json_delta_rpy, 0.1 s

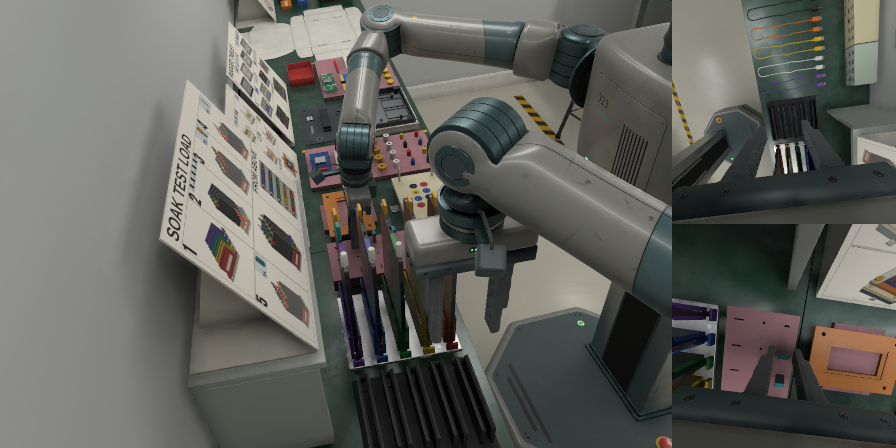R 586 -203 44, 9 -1 -100, -6 -100 0, 30. L 542 325 355, 0 0 -100, 100 -6 0, 60. Camera 720 712 893, -8 -75 -65, -97 20 -11

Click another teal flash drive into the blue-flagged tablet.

{"right": {"position": {"x": -0.1, "y": 0.1, "z": 0.3}, "grip": 0.00}}
